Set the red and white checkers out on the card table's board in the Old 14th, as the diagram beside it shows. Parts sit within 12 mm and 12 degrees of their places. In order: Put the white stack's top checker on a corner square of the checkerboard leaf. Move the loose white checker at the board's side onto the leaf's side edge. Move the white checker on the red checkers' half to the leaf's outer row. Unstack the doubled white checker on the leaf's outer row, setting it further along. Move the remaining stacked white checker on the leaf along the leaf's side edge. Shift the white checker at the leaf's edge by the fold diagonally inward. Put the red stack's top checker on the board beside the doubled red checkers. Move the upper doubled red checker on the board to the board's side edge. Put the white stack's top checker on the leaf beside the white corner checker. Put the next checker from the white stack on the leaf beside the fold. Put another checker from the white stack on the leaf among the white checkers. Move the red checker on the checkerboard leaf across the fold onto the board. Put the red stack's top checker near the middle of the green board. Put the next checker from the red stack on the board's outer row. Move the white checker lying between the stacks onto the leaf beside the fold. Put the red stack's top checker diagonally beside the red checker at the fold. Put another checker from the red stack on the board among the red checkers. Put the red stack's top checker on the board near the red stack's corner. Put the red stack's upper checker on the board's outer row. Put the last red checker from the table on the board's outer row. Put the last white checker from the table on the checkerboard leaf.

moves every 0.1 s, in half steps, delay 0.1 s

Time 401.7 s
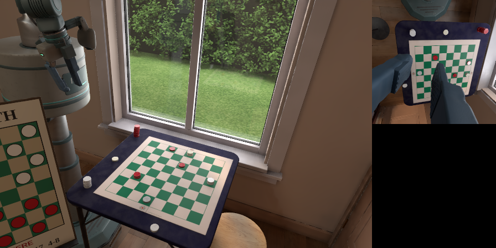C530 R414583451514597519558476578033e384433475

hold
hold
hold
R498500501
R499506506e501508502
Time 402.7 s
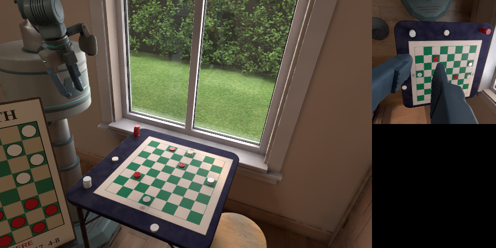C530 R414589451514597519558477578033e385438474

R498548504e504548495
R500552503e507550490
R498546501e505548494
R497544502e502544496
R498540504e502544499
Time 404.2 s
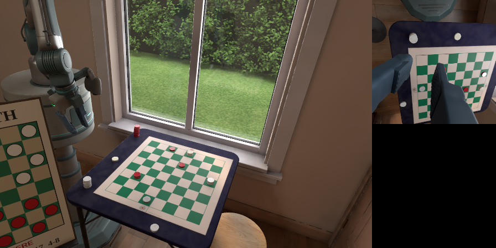C530 R414624451514597519558477578033e385473473

R497542502e502544499
R498540501e500542500
R500540503e502544499
R500540503e502544499
R498540504e500542500
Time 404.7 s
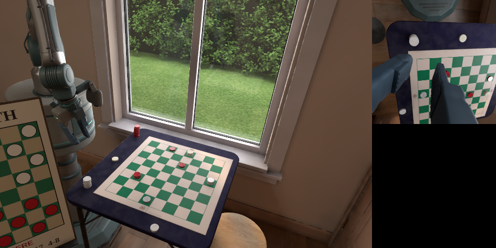C530 R414635451514597519558477578033e385484473

R497540502e502544499
R498540501e500542500
R500540503e500544500
R500540503e500544500
R500540503e502544499
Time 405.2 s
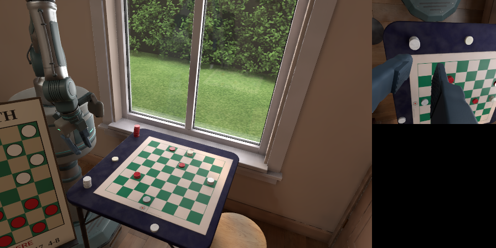C530 R414647451514597519558477578033e385495473

R498540501e502544499
R498542501e502544499
R498542501e502544499
R500540503e500544500
R500540503e500544500
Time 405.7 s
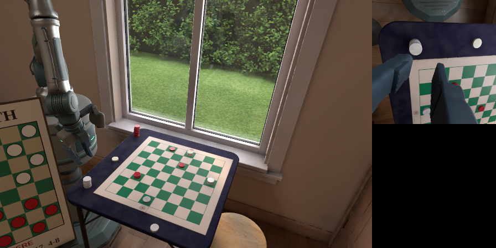C530 R414658451514597519558477578033e385507473

R498540504e500544500
R497542502e502544499
R498538501e500542500
R498532501e498538504
R500524503e495534509
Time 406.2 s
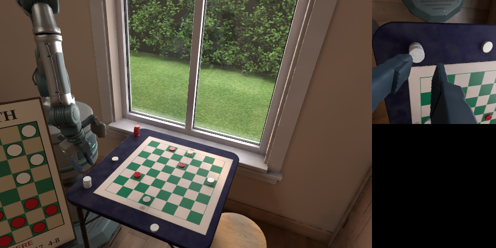C530 R414669451514597519558477578033e385518473

R500518503e498524507
R500510503e500514503
hold
R498500501
hold
hold
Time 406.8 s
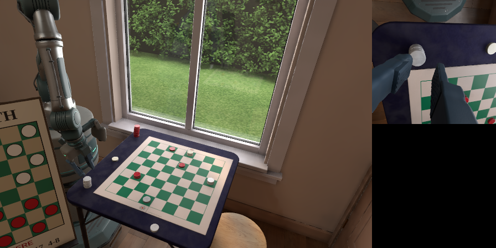C530 R414672451514597519558477578033e384523475

R498502501
R497512500
R496522498
R496528498
R496526498
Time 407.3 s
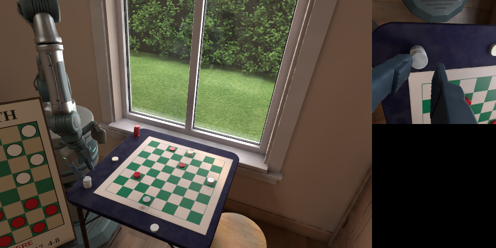C530 R413676451514597519558477578033e385525472

R496516501
hold
R498498501
hold
hold
hold
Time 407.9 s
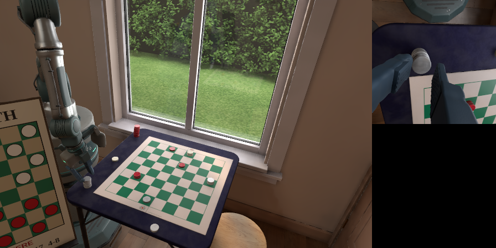C530 R413679451514597519558477578033e387527468

R498512501
R498524501
R500524503
R500514503
R498506504
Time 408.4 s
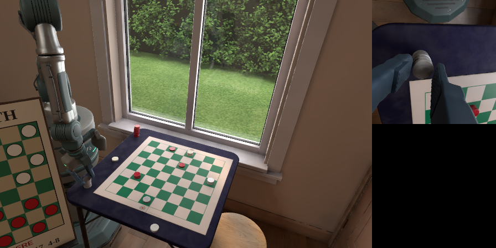C530 R413683450514597519558477578033e389530465

hold
R498498501
R498498501500500500492
hold
hold
hold
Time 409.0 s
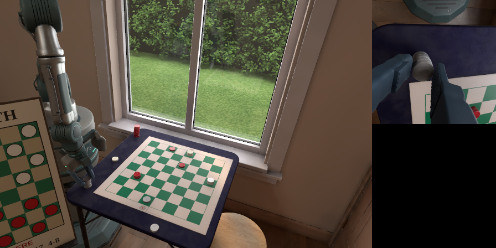C530 R413684451514597519558477578030e389530464

hold
hold
R498494501500500500490
R498476501500500500490
R500460503500500500490
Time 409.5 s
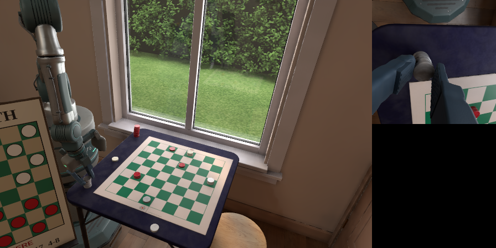C530 R413683451514597519558477578029e389530464

R500468503
hold
hold
R498498501
R501496502
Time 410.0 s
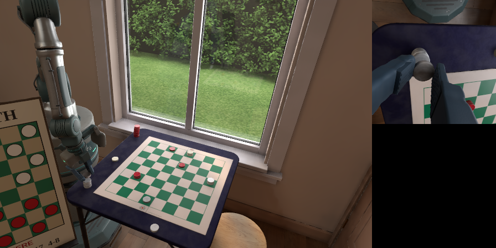C530 R413679451514597519558476578029e387527469

R519494495498500501500
R541492488498502501500
R567494482498504501500
R583496476498506501500
R596498473498506501500
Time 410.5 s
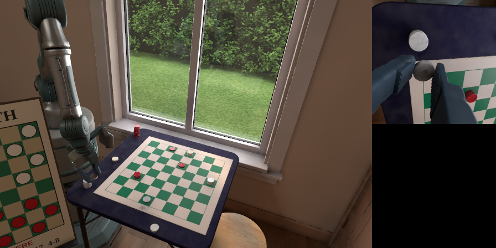C530 R423678447513598518560478577029e391528470

R598500472497506500500
R598502471497506500500
R599502472497508500500
R600502469497508500500
R600502471497506500500
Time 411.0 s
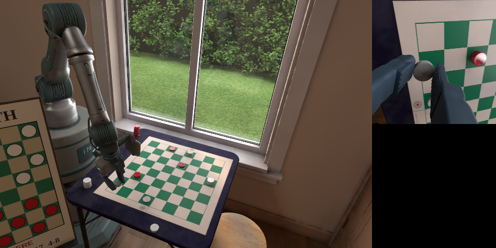C530 R450679439512598515565481574029e404535468

R599504472497506500500
R599506471497506500500
R598506470497508500500
R599506470497508500500
R599506472497506500500
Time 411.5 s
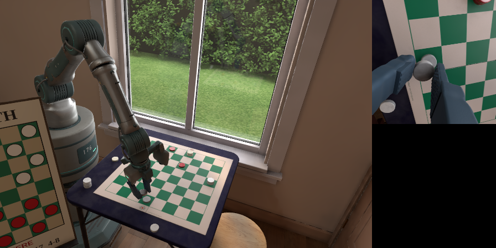C530 R476681431511599513569483570029e418546466

R597508472497506500500
R598510472497506500500
R598510471496506502500
R599512471496506502500
R598514472496508499500
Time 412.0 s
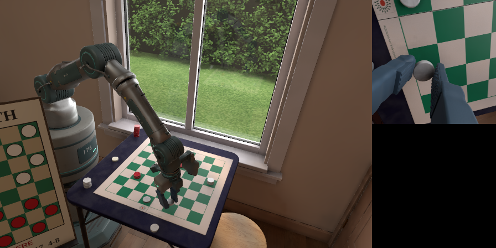C530 R502684423509599510573486566029e431563464

R592518474497506497500
R580518474498506499500
R559522482497504500500
R539522490497504500500
R518516497
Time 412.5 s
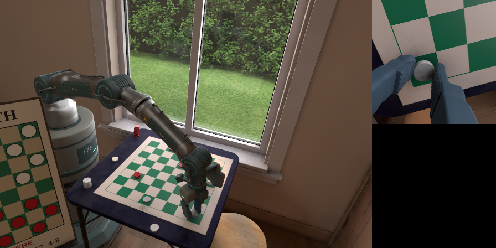C530 R523689417509599508577488563029e442588462

R504508498500500497510
R497502500500500497504
hold
hold
hold
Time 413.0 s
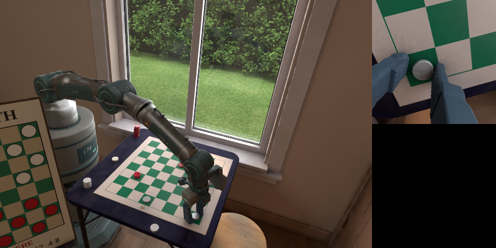C530 R524692416510599508577487562033e443593461

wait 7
R498478503
R495462503500498500500
R474460495501494498500
R447476486502490497500
R427484476504486495500
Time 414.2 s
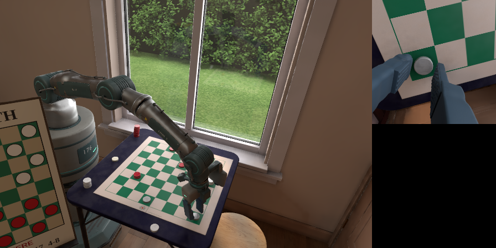C530 R522686416510599508576487563033e442588461

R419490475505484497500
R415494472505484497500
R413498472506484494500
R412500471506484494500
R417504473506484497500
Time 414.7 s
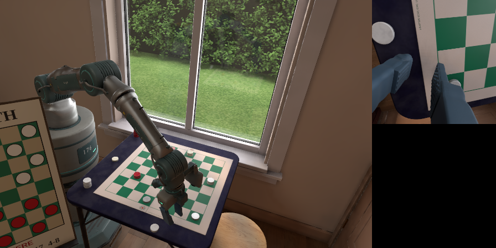C530 R502685409513598514566481573033e431573455

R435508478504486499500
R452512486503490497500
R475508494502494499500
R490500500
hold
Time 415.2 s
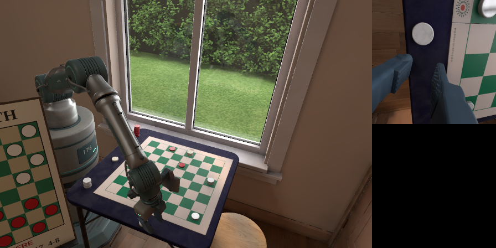C530 R487687403514597519557476578033e423570449

hold
hold
R483492510
R462488519
R440486530
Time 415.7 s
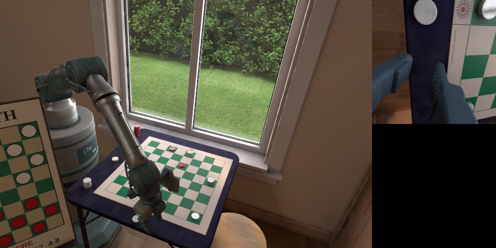C530 R486687404514597519557477579033e423569449

R429494536
R437502533
R452508523
R474506515
R489500506
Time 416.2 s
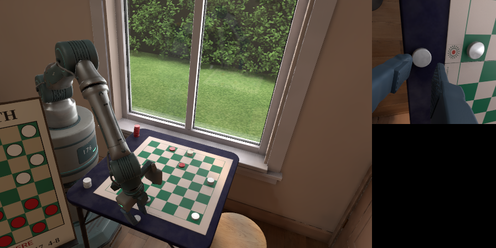C530 R471687411514597519557477579033e416558452

hold
hold
R498512504
R496524505
R495524504
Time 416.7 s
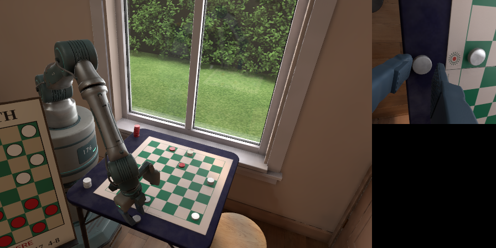C530 R470689412514597519557477579033e416558451

R498514501
hold
R500502503
hold
hold
R500502503500500500493
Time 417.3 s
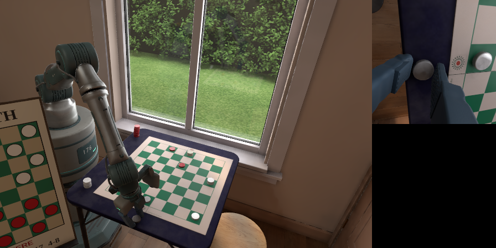C530 R469692411513597518557477579032e417560451

hold
hold
R500500503502500499500
R500498503502500499490
R500480503500500500490
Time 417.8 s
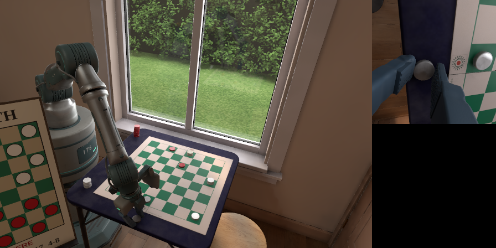C530 R469692411514597519557477579028e417560450

R498462504500500500490
R498464504
hold
hold
hold
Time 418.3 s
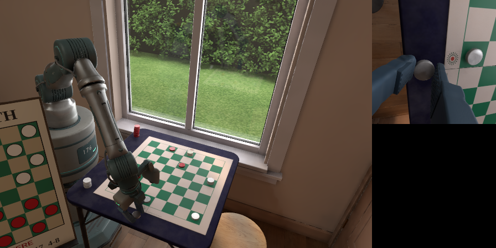C530 R469687412514597519557477579028e416557452

hold
hold
R514488509498500501500
R533482517497500502500
R556482530495500504500
R571488537494500505500
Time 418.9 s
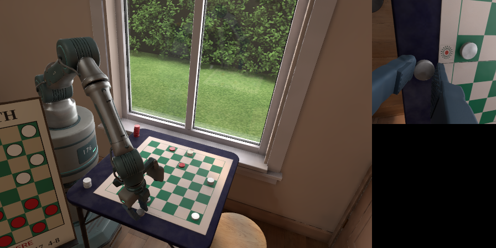C530 R474685414512598518558479579028e417557454

R579494541494500505500
R580502543492500503500
R574510539494500502500
R565518533494500502500
R545524524496500501500
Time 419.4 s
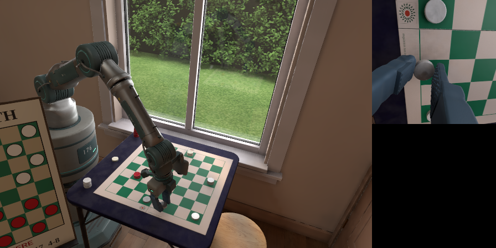C530 R494686424508599512559486580028e429561462

R526526515496500501500
R510520507
R501512504500500500510
R498502501500500500505
hold
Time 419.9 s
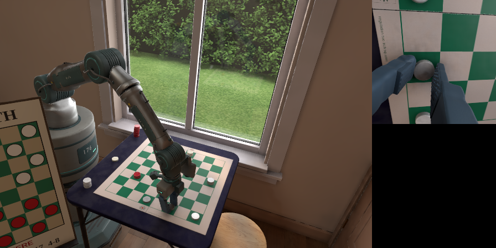C530 R499691426507599510559488580028e434567464

hold
hold
hold
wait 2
R500480503
R494464505
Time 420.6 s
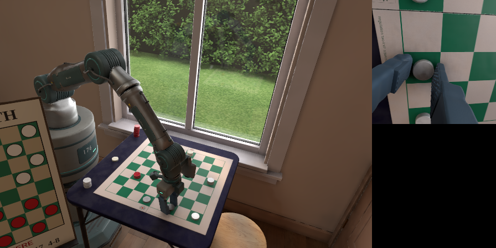C530 R499692426507599510559488580033e434567464

R468460514503500498500
R438472524508500494500
R416484531510500493500
R408494534510500493500
R419504529508500494500
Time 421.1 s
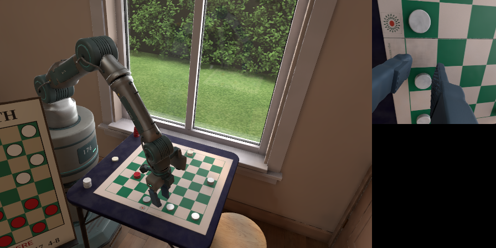C530 R489685430510598514558483579033e427556465

R438510521508500497500
R468508514504500499500
hold
hold
hold
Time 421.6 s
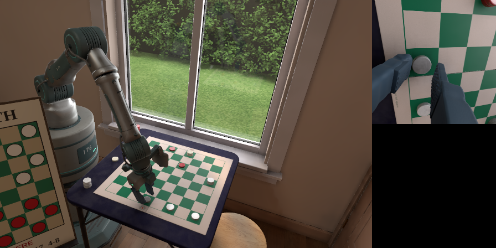C530 R476687435514597519558477578033e421550464

R498510501
R498524501
R498524501
R498516501
hold
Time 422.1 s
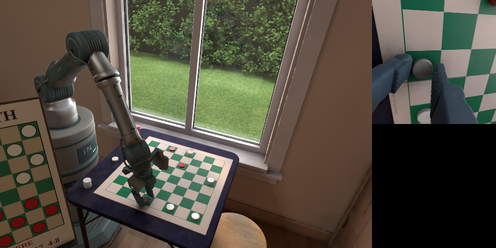C530 R476691435513597519558477579033e422553462

R500502503
hold
hold
hold
R500502503502500499492
hold
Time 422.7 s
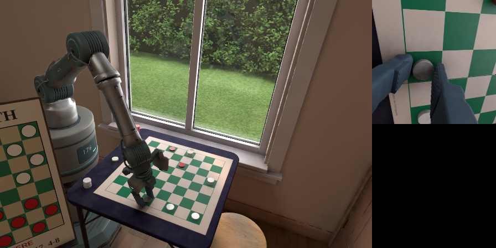C530 R476691435513597518558478579033e422553462

hold
hold
hold
hold
R500490503500500500490
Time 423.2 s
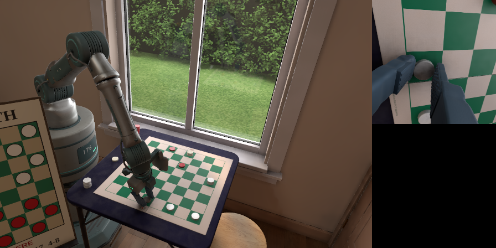C530 R476691434514597519558477578029e422553462

R500470503500500500490
R500462503500500500490
R498474504
hold
hold
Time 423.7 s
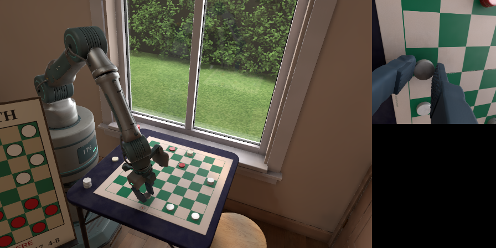C530 R476686435513597519558477578028e420550464

hold
hold
R518490504
R539484505498500501500
R566484507497500502500
R581488511494500502500
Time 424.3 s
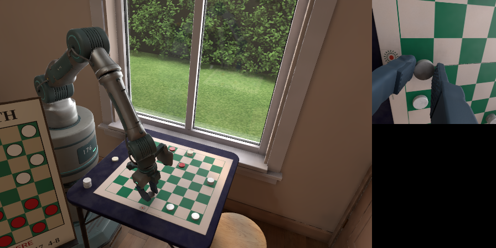C530 R481684435513597518558478578028e422551465

R592494513494500502500
R597494512496500501500
R598498514497500502500
R598500514496500501500
R597504512494500502500
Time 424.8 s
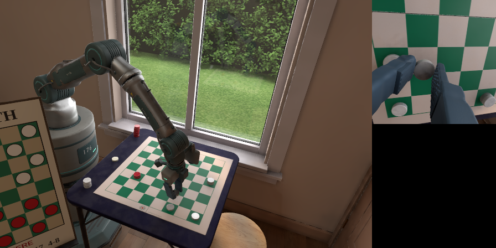C530 R506684438509598515558483579028e434561469

R596506511
R590512513496500501500
R578518511496500501500
R556522508
R534524505497500500500
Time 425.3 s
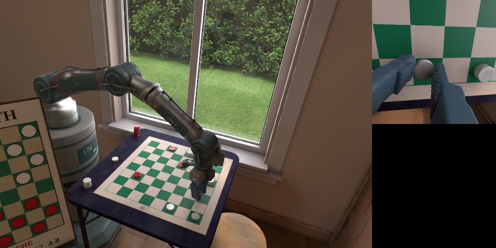C530 R530687441507599511559487580028e446581473

R514518502
R504512502499500498510
R498504501499500498505
R497500500500500500500
R498496501
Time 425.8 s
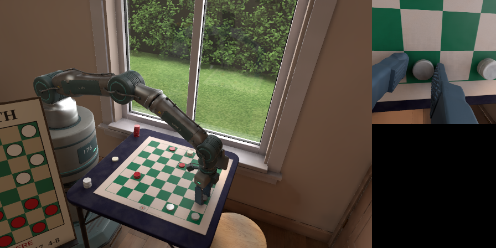C530 R533692441507599510559488580038e449589473

hold
hold
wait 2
R498480501
R502464509
R510458533503500498500
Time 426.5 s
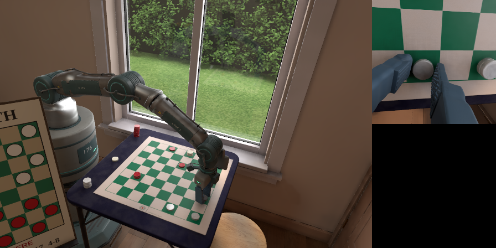C530 R533691441507599510559488580033e449589473

R520466563506500495500
R529476586510500493500
R533486593510500493500
R527498582508500494500
R520506560506500495500
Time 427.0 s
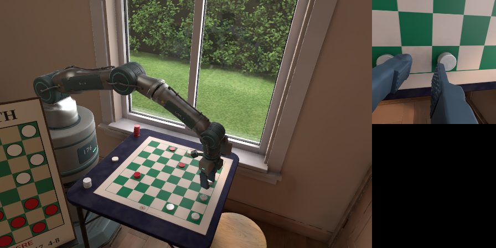C530 R539683457511598516558481579033e450582480

R510504533505500496500
hold
hold
hold
hold
